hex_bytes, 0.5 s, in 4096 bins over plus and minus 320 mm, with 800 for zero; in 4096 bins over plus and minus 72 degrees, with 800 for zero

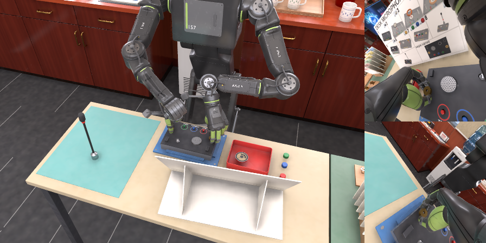R -67 926 922, -1 100 0, -11 0 99, 17, tips 16 31 124, 24 62 126, 6 63 125, -10 40 63, -21 39 57. L 101 927 867, 0 100 0, -28 0 96, 17, tips 14 -31 124, 24 -63 125, 7 -63 126, -10 -40 63, -21 -39 57. Base. Camera 1789, -1 69 72, 100 2 0

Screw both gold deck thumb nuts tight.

800800800801802C50F9D7FB7EA8088018088008008068058017FF7E38018017E78047FA8038007F8C4FFBD8008008007FD8087FD7FA8067FD8018007E78017FB7E8800800800
